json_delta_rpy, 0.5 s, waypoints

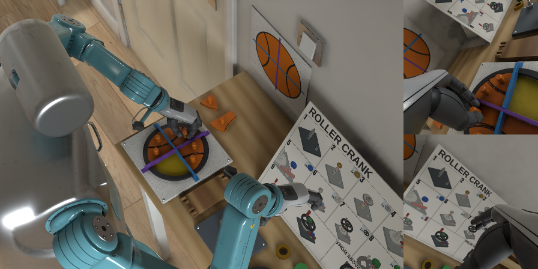R 476 -263 234, 0 0 -100, 100 0 0, 96, tips 15 -12 123, 21 106 124, 4 106 125. L 374 130 36, -1 -2 -100, -93 36 1, 8, tips 15 -34 125, 22 -58 126, 4 -58 125. Camera 130 -782 1576, 16 49 -86, 93 -37 -4

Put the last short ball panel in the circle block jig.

{"right": {"position": {"x": 0.3, "y": 0.4, "z": -0.3}}, "left": {"position": {"x": 26.4, "y": 20.1, "z": 21.9}, "rotation": {"roll": 0.2, "pitch": -0.5, "yaw": 6.7}, "grip": 0.16, "thumb": {"thumb_x": 0.0, "thumb_y": 3.1, "thumb_z": 0.0}, "index": {"index_x": 0.0, "index_y": -4.2, "index_z": 0.0}, "middle": {"middle_x": 0.0, "middle_y": -3.5, "middle_z": 0.0}}}
